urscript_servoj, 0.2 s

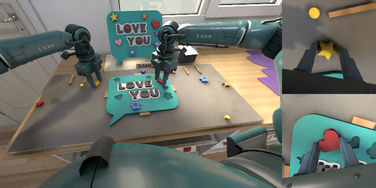R joints 102 48 -105 100 -83 83 -59, 474 -229 37, 0 1 -100, -94 -33 0, 38. L joints 94 16 -97 69 -84 86 -71, 552 69 33, 0 0 -100, 84 -55 0, 43. Torso joints 264. Base. Head -16 48. Camera 105 -22 390, 64 -19 -74, -28 -96 0
servoj([1.7754, 0.8387, -1.8254, 1.7380, -1.4439, 1.4441, -1.0380]) # right
rq_move(166) # right
servoj([1.6490, 0.2753, -1.6990, 1.1991, -1.4632, 1.4977, -1.2352]) # left
rq_move(154) # left
set_torso([0.264])
set_base([0.000, 0.000, 0.0000])
set_head([-0.2859, 0.8365])

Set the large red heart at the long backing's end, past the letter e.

servoj([1.7736, 0.8384, -1.8261, 1.7375, -1.4450, 1.4423, -1.0381]) # right
rq_move(131) # right
servoj([1.6486, 0.2747, -1.6992, 1.1982, -1.4634, 1.4976, -1.2357]) # left
rq_move(185) # left
